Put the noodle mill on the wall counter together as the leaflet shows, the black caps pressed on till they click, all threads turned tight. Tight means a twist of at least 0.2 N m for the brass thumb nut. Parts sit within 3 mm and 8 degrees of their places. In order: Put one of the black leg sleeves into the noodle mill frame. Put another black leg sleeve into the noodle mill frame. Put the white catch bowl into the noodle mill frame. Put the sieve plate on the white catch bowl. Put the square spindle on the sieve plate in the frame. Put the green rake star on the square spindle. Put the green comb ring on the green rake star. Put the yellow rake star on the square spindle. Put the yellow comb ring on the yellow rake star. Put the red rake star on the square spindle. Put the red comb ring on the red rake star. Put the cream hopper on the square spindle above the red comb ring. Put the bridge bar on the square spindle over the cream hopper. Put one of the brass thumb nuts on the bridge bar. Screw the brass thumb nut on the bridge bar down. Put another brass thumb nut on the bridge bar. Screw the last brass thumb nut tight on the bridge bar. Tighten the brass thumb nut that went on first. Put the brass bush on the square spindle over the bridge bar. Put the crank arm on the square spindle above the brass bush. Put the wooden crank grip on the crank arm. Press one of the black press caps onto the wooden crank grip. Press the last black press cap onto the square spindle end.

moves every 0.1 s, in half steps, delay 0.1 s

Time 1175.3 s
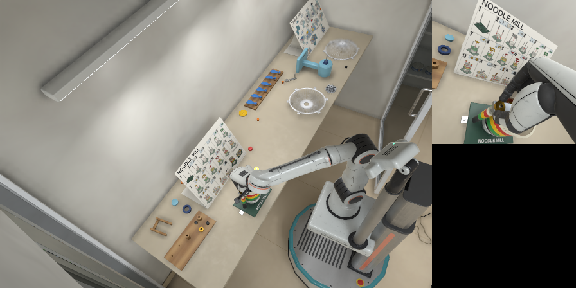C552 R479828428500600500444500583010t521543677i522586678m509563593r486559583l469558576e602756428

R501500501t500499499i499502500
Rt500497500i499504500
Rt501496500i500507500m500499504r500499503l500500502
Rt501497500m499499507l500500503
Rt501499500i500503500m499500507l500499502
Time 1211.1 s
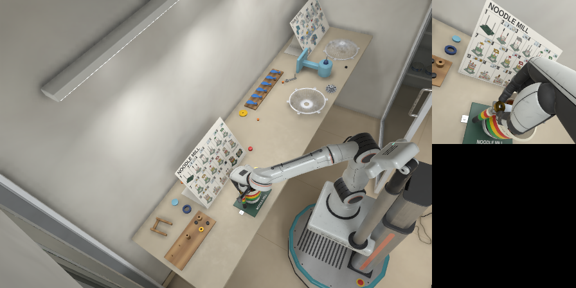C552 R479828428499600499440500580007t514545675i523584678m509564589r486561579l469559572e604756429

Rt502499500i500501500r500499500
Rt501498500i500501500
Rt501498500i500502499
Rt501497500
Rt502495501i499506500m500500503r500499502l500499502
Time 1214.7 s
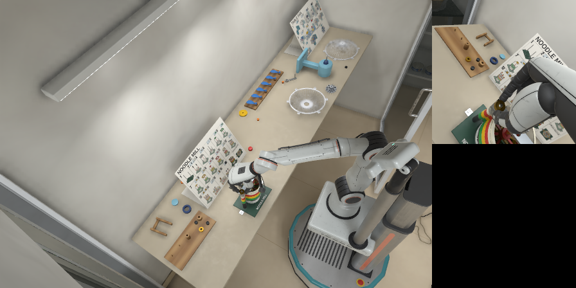C552 R479828428500600499402500519010t522543677i522586678m509562600r486557589l470556580e615756430

R501500501500512500500t501515496i502486496m500500496r500501496l501501497
R501500501500526500500m500500496r500501496l501501497
R503500500500532500500t501517495i502484495m500500496r499501496l500501497
R503500500500532500500t503518495i503483495m500500496
R501500501501534499500t504518495i503482494m500501497r499502498l500501498
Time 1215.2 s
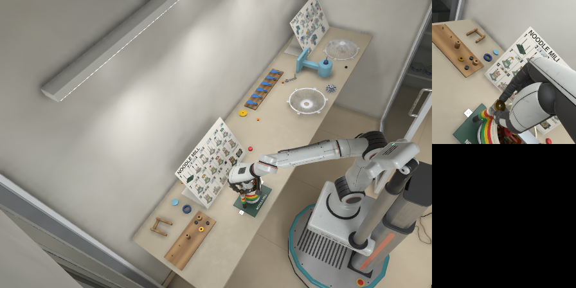C552 R479828428500600498406501534009t519544676i522586678m509563594r486558582l470558575e614756430

R501498501501534499500t505519495i503481494r500502499l500501499
R501498501501534499500t506520495r500502500
R501498501501534499500t507521494i503481493m500500501l501500501
R501498501501534499500t507522494i503480493
R503498500500534500500t508523493i503479492
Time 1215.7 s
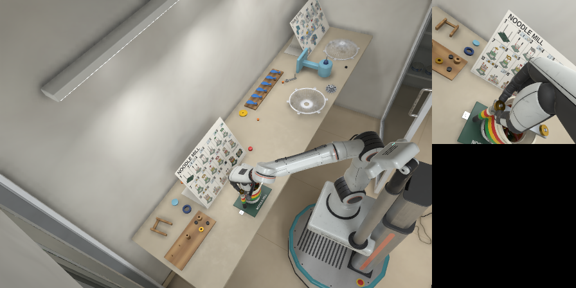C552 R479828428500600498422501563008t518545676i523585678m509563591r486560581l469559573e609756430

R503498500500536500500
R503498500501534499500t510525493i503478492
R503498500501524499500t511526492i503477491m500500499
Rt512527492i503476491r500500499l500500499
Rt514528491i504475491
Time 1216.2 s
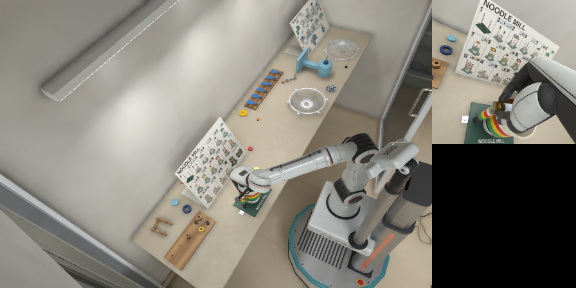C552 R479828428499600499443500583007t515545676i523584678m510563592r486560581l469559574e602756428

hold
Rt512525492i503478492m500500499r500501499
Rt505510498i500491497
Rt499499500i499500500m500500501r500500501
Ri499501500m500500501r500499501
Rt500498500i499501500
Rt501498500i499501499
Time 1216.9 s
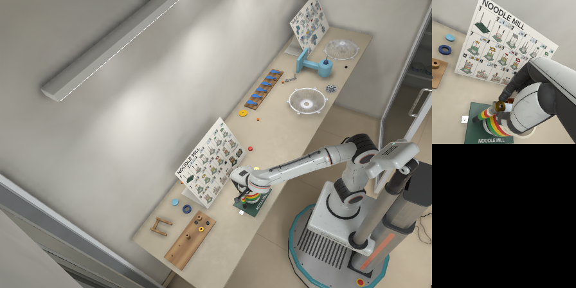C552 R479828428500600499444501583010t514544676i523587679m510563591r486560581l469559573e602756428

Rt501495500i499504499l500500501
Rt504495500i499507499m500499507r500497504l501497504
Rt504497500i499507500m499500506r500496505l501497507
Rt504499500i499504500m499499504r500499508l500499505
Rt503500500m499500503r500500506l500500503
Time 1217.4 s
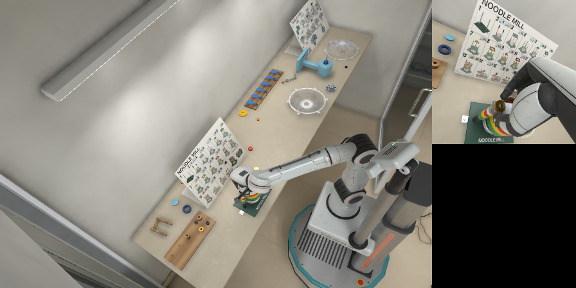C552 R479828428500600499444501583019t519538676i522595678m509563597r486556586l469556578e602756428

Ri500499500m500500503r500501505l501500502
Rm500500503l501500502
Rm500500503r500500503l500500502
Rm500500503l500500503
Rm500500503
R501500501500488500500m500500503
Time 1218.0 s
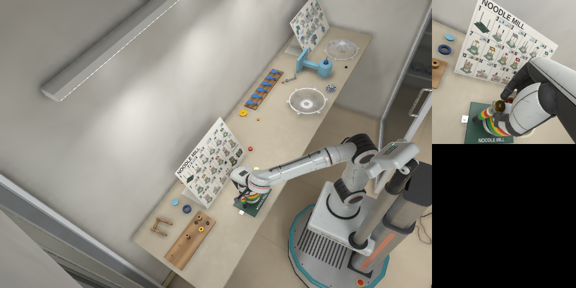C552 R479828428500600499444501583018t521538676i522595678m509562601r486557593l469556583e602756428

R501500501500472500500m500500503l501499501
R500498500500464500500m500500503
R501498499500462500500
R501498499499464501500
R501498499499464501500
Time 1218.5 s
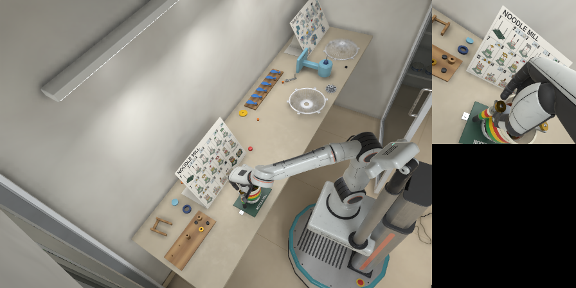C552 R479828427501600500424501564018t521538676i522595678m509561605r486557594l470555585e607756429

R500496500499462501500
R500498500499464501500
R501498501499476501500
R501498501
hold
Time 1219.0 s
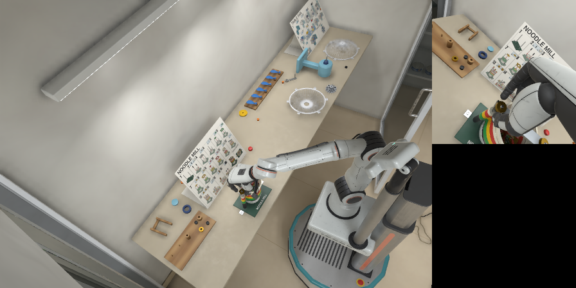C552 R478828427501600499409501540018t521538676i522594678m509561605r486557594l470555585e612756430

Rt501501500
Rt501504500i500496500
hold
Rt500503500i500496500
Rt500503500i500496500
Rt500499500i500496500
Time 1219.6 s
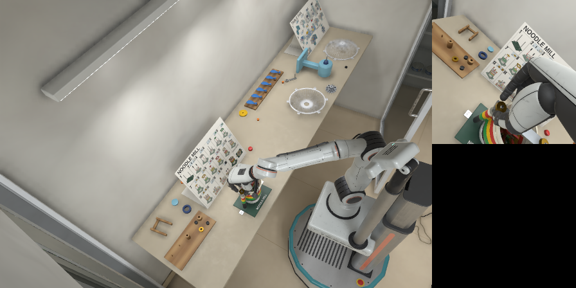C552 R478828427500600499409501541013t522542676i522591678m509561605r486557594l470555585e612756430

Ri500496500
Ri500496500
Ri501496500
Rt500508499i501493498m500500499r499500499l500501499
Rt501517496i502484495m500500495r500500496l500500497
Rt501515496i502486495l501501496
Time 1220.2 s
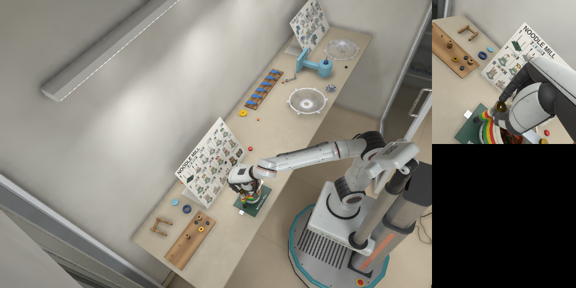C552 R478828427500600499409501541011t522542676i522586678m509562605r486557594l470555584e612756430

Rt501516496i502484495m500500495r500500496l501501496
Rt501516496i503484495m500500495r500500496l501501496
Rt501517496i503483495r500500496l501501497
Rt501517495i503483494m500500496r500501496l500501497
Rt501518495i502482494m500500496r500501496l500501497
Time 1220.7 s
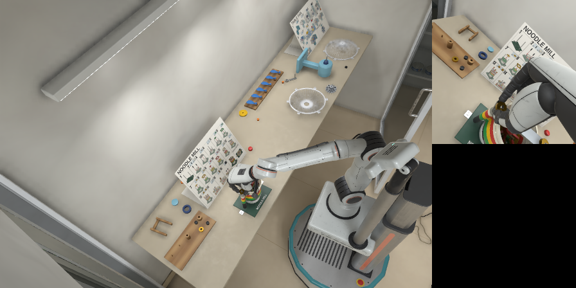C552 R478828427500600499409501541008t522544676i523585678m509562597r486557587l470557578e612756430

R501500501500510500500m500500496r499501496l500501497
R503500503500526500500m500500496r499501496l500501497
R503500503500534500500t502519494i503481493m500501496l500501497
R502500504501534499500t503522493i504478492r500502498
R502500504501534499500t504525492i504475490m500501498l500501499
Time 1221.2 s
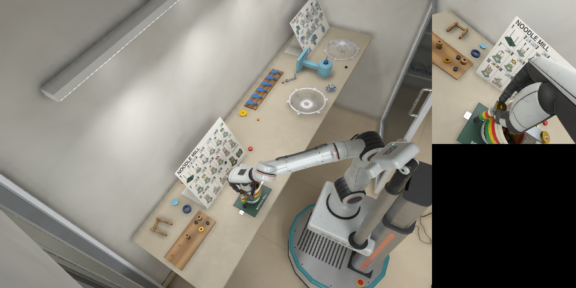C552 R478828427500600499416501555008t520544676i522585678m510563591r486558581l469559573e610756430

R501500501500534500500t506528491i505474490r500502499
R501498501500534500500r499502499
R502498504501534499500i504475490
R500500503501534499500t509528491
R500500503501534499500
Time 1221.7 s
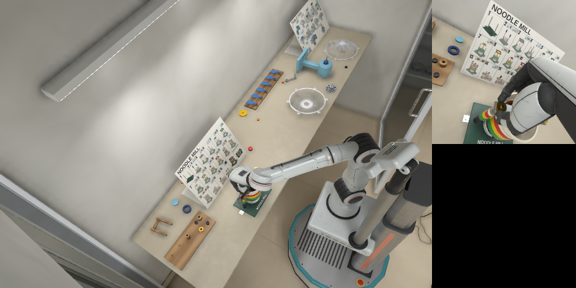C552 R478828427499600499438501579008t516544676i525583678m510564589r486561580l469560572e603756428

R503498503500534497500t513528491
R503500503500534497500
R503500503501524499500t515529491
hold
Rt516529491i503477491
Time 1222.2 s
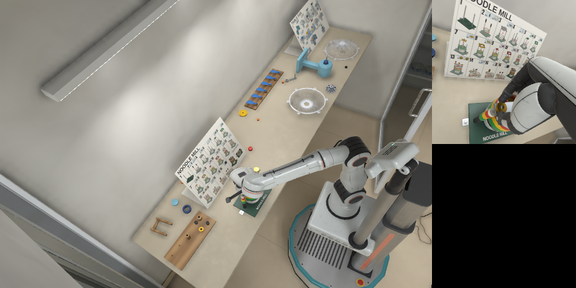C552 R478828428500600499463501593008t514544676i523583677m510563589r485561580l469560572e594757426

hold
Rt515525493i503480493
Rt506511498i501492498
Rt499500500i501500500
Rt500499500i500501500
Rt500499500i500501500
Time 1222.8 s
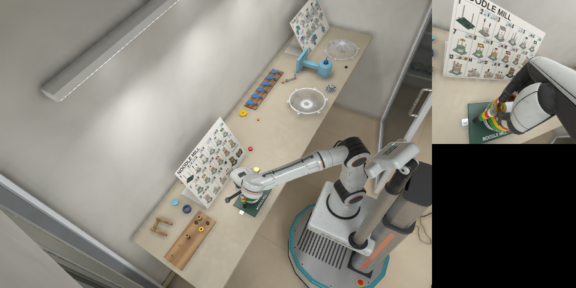C552 R478828428500600500463500593010t513542676i523584678m510563589r485561580l469560572e594757426

Rt501498500i499502500
Rt501496500i499505500m500500501r500500501l500500501
Rt505495500i498509500m500500503r500500504l500500504
Rt508496500i499509500m499498510r500498505l501497507
Rt506500500i499504500m499499507r500497510l502495506
Rm500497507l501497506
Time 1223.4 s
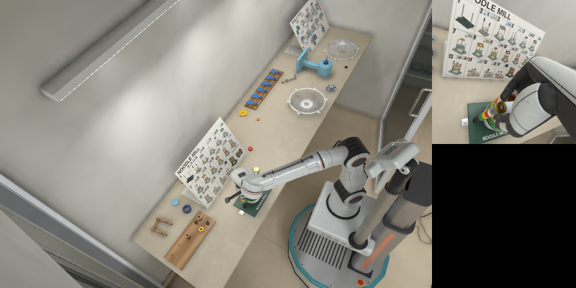C552 R478828428500600500464500593020t519536676i522595678m509562596r486559585l469558578e594757426

Rt502502500m500498505r500501505l501499505
Rm500499505r500500503l501500502
Rt502502500l501500502
Rm500501502r500499502l500500502
R501498501499498501500t501502500m500501502
R501498501499468501500
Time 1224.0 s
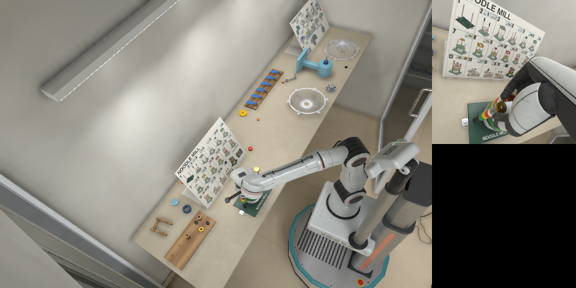C552 R478828428500600500464500593018t521538676i521595678m509560603r486558593l470555584e594757426

R503498500500430500500t501502500m499501502
R506498500500416500500m499501502l501500500
R506498500499420501500t500501500
R504498498497424503500t499500500m500501501
R503496500497442503500t499499500
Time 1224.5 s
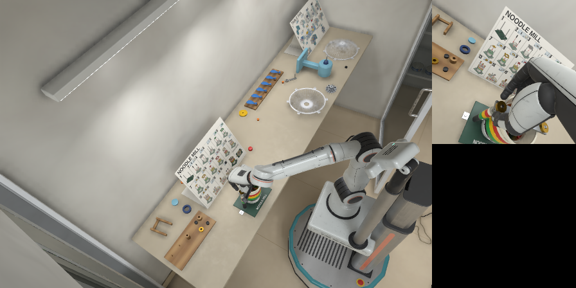C552 R478828427502600500420502559017t523540676i521595678m509561605r486558594l470555585e608756430

R503496503499472504500
hold
R501498501499500501500i500499500
Rt500504500i501495500m499500500
hold
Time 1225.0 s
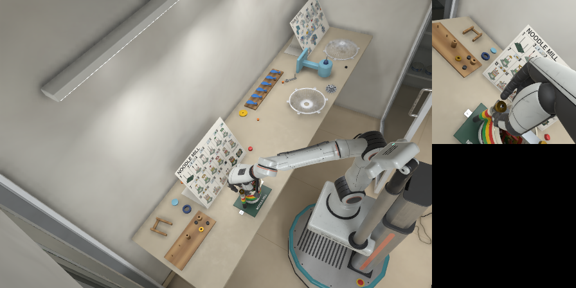C552 R478828427501600500407501536018t522539676i521595678m509561605r486558594l470555585e613756430

Rt500504500i501495500
Rt499499500i500495500
Ri500495500
R501500501i501495500
Ri500498500
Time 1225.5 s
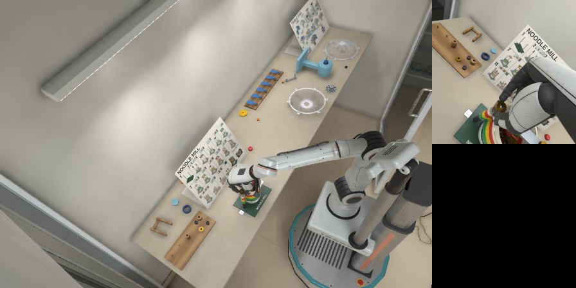C552 R478828427501600499407501536012t521541677i523587678m508561605r486558594l470555585e613756430

Rt501510498i501491497m500500499r500500499l500500499
Rt501507499i500494498m500500497r500500497l500501497
Rt501507499i500493498m501500496r500500496
Rt500507498i500493498m501500496l501501497
Rt501508498i501492498m501500496r500500497l501500497
R503500503500514500500t500509498i501491497m500500496r500501496l500501497
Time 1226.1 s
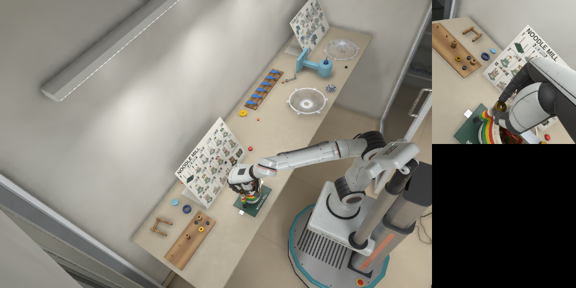C552 R478828427500600499407501536010t521542676i522585678m509562601r486558590l470557581e613756430

R503500503500542500500t501510498i502490497m500500496r500501496l500501497
R500498503500562500500t501511498i501489497m500500496r500501496l501501497
R502498504501574499500t502511497i501488496m500500496r500501496l501501497
R503498506501584499500t502512497i501487496m500501497
R502500504501586499500t504513496l500500499
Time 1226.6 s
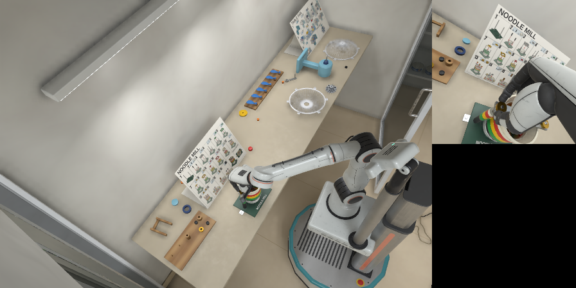C552 R478828427500600499435501576009t519543676i523584678m509562595r486559584l470558576e606756429

R500500503501556499500t505515496i502486495
R501500501501518496500t506512498i501490497
Rt504504499i500497499
Rt503500500i500501500
Rt503499500i500502500
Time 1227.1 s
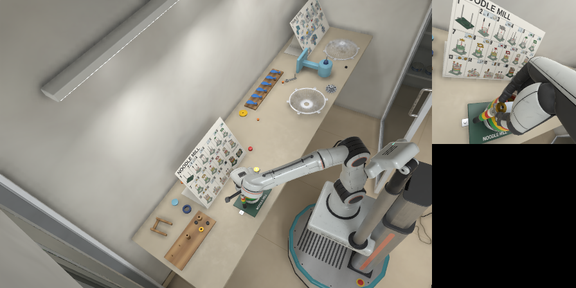C552 R478828428500600499464501593010t515542676i523583678m509563594r486559583l469558575e594757426

Rt503499500i500502500
Rt502498500i499503500
Rt502495500i499507500m500499502r500499502l500500502
Rt504495500i498509500m500500503r500497504l501498505
Rt505496500r500497505l501498506
R501498501t503501500i499503500m500500503r500498504l501499505
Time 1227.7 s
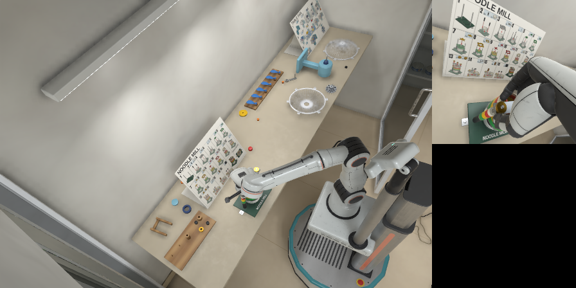C552 R478828428501600499464501593021t519536676i522593678m509563596r486557586l470557579e594757426

Rt501503500m500500503r500500503l501499503
Ri500499500m500500503r500500503l500500503
Rm499500503r500500503
Rm499500503l500500502
Rt500502500m500500503r500501502
R501498501500498500500t500502501m500500503
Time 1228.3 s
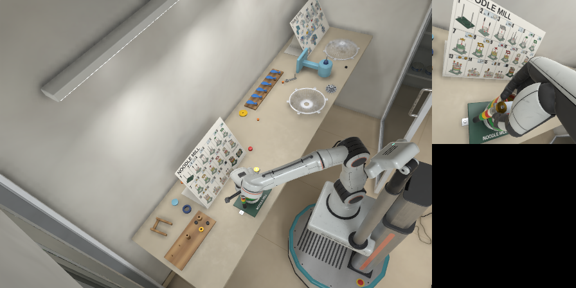C552 R478828428501600499464501593020t521537676i522595678m509562601r486556592l470556584e594757426

R501498501500486500500t500502501m500500503r499501502
R503500503499470501500m500500503
R504500501499464501500t500502500
R504498501500464503500
R503498500500464503500
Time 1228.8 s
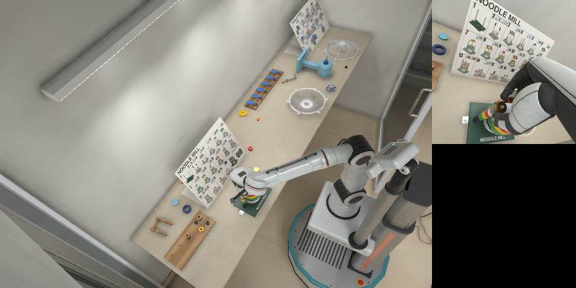C552 R478828428501600499447501585018t522538677i522594678m509562605r486557594l470556585e599756427

R503498500499464501500
R503498500499464501500
R501498501500464503500t500500499
R503498500500464503500t500499499
R504498501499464501500
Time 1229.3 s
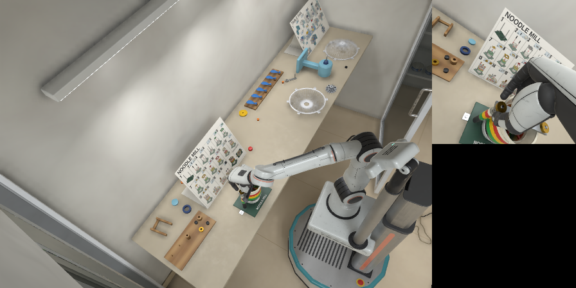C552 R478828427500600500422501562017t522540677i522594678m509562605r486557594l470556585e608756430

R504498501497462500500
R501498501499466501500
R501498501499480501500
hold
hold
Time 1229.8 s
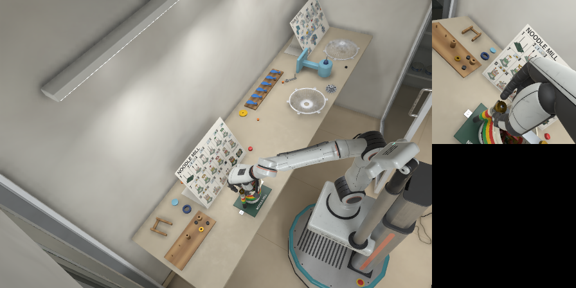C552 R478828427501600500407501536018t522539676i522594678m509562605r486557594l470556585e613756430

Rt500502500i500498500
Rt500504500i500496500
hold
Rt500503500i500496500
Rt500498500i500496500
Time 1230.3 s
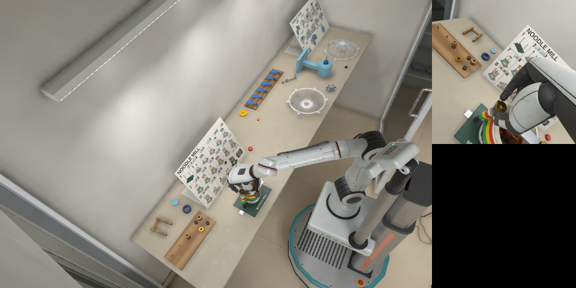C552 R478828427500600499407501536014t522541676i522591678m509562605r486557594l470556585e613756430

Ri500496500
Ri500496500
Ri500496500
Ri500499500
Rt500507499i501493498m500500499r500500498l501500498
Rt501517496i502484495m500500496r500500496l501500496
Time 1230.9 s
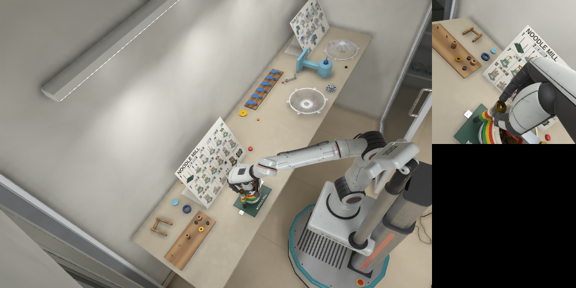C552 R478828427500600499407500536013t521540676i522586678m509562605r486557594l470556585e613756430

Rt502524493i504477491m500499495r500500496
Rm500500495r500500496l501501496
Rt502524493i504477491m500500495r500500496l501501496
Rt502525492i504476491m500500496r500501496
R507498498t501518495i503482494m500500496r500501496l500501497
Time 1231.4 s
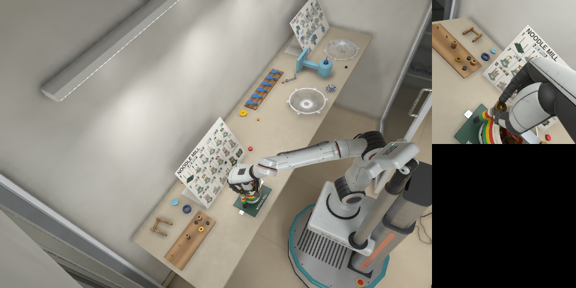C552 R478828427500600499407500536008t522543676i522584677m509562598r486557587l470557579e613756430

R511498497500502500500t501519495i503481494m500500496r500501496l500501497
R514500497500514500500t501521494i504477492m500500496r500501496l500501497
R515500495500528500500t502522493i505473489m500500496r500501496l500501497
R513500495499536499500t502522492i505471488m500500496l500501497
R508500497499540499500t502519493m500501497r500502498l500501498
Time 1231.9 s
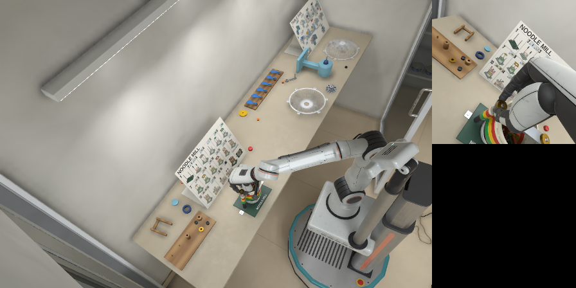C552 R479828426499600499413499549004t522549675i523588679m510562592r486558581l469558574e614756430

R507502498500538497500t502517494i504469488m500502498
R508502500500538497500r499502499
R508502500500538497500t504516495r499502499
R508502500500538497500
R508502500500538497500
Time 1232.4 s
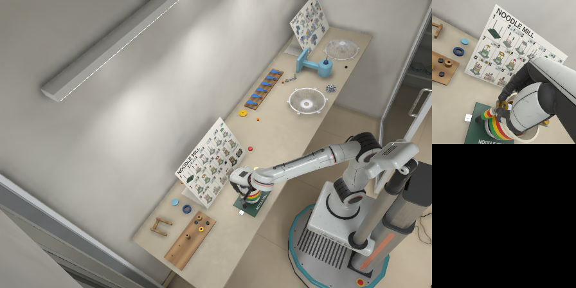C552 R478828426498600498434500575004t518550674i524588679m510564589r486560579l469559572e606756429

R508502500501540496500t508517495
R508502500501540496500
R508502500500536497500
R511502500500524497500t501517493
hold
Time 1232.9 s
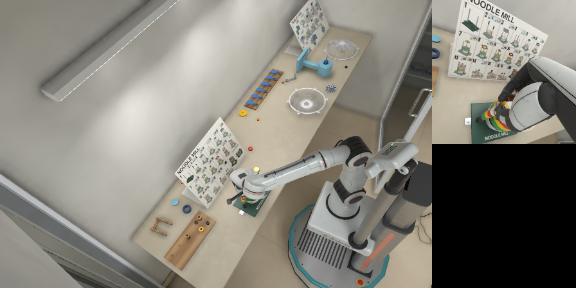C552 R477828426498600499462500592002t522552674i525586678m510564589r486561579l469559572e596757426

R514502500500504497500
hold
R513502501t502513496i502478492
R512502508t500504499i500492498
R507502515t500499500i500501500
R507502515t499499500i499502500
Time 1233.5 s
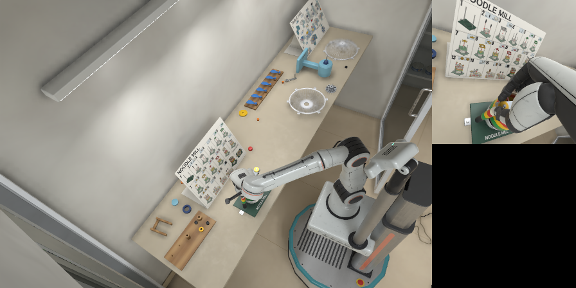C552 R478828426499600499463501593004t523550674i525586678m510564589r486561579l469559572e594757426

Rt498501499i500503500
R503504506t497501499i500503500
Rt496497500i499506500m500499502r500499502l500499502
Rt496494501i498505500m500499508l500500504
Rt495492501m499497511r500497508l501497507
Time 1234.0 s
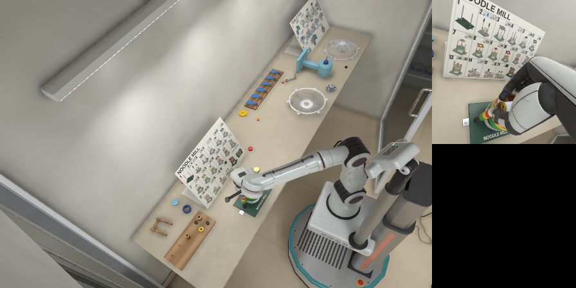C552 R478828428500600499464501593013t524544675i524592678m510564591r486560581l468559573e594757426

R503498503t496491501i498503499m499498510r500498506l501499504
R503486503t496491501m499500507r500499504l501498507
R503468503t499494501i499502500m500500503r500500503l501499506
R507454510500492500500t501501500m500501503r500500503l501498504
R515450519500484500500t502504500r500500503l501500502
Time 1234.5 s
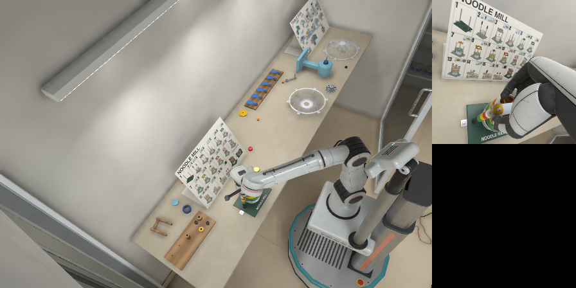C552 R478823428500600499464501593025t519532677i522597678m509561603r486558589l469556583e595757426

R525468532500474500500r500500503l501500501
R531488540500468500500m500500501r500500503
R534498543501466501500r500500503
R534498543500464503500r500499502
R534500543499464501500
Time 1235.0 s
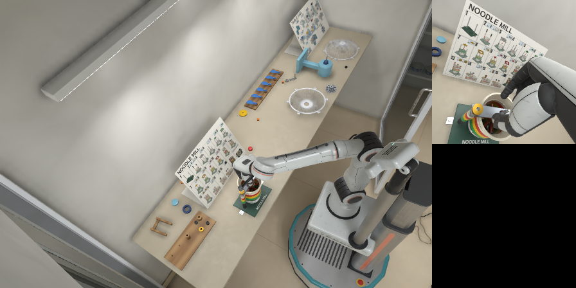C552 R485818438500600500439500579021t521536677i522597678m509562605r486558593l470556585e609756430

R532500545500466500500
R532498545501466501500
R535498544501466501500
R534498543500466500500
R532502542500468500500
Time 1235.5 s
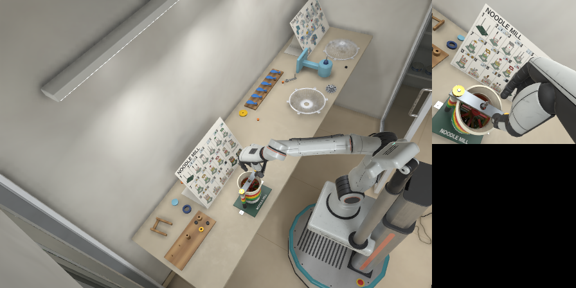C552 R493818449500600500416501555022t521536677i522597678m509562605r486557594l470556585e625757429

R528512540501470501500
R523524533501476501500
R513530518500486500500
R506530506
R501520501
